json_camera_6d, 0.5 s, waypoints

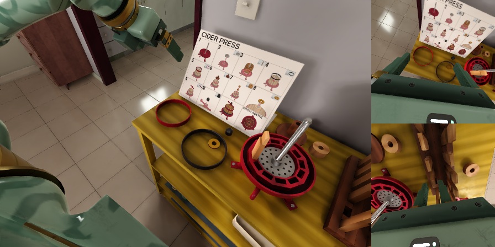R 465 130 394, -1 66 75, 73 52 -44, 26. L -66 -181 423, 36 11 93, 83 42 -37, 110. Base. Camera 1330, 0 -66 -75
{"right": {"position": [0.465, 0.130, 0.394], "rotation": [0.680, -0.550, 0.486, 0.734, 0.517, -0.442], "gripper": 0.026}, "left": {"position": [-0.066, -0.181, 0.423], "rotation": [0.431, -0.900, -0.054, 0.829, 0.419, -0.370], "gripper": 0.110}, "base": [0.000, 0.000, 0.000]}

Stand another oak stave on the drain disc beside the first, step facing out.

{"right": {"position": [0.465, 0.144, 0.410], "rotation": [0.680, -0.550, 0.485, 0.733, 0.517, -0.442], "gripper": 0.026}, "left": {"position": [-0.066, -0.181, 0.423], "rotation": [0.431, -0.901, -0.054, 0.829, 0.419, -0.370], "gripper": 0.110}, "base": [0.000, 0.000, 0.000]}
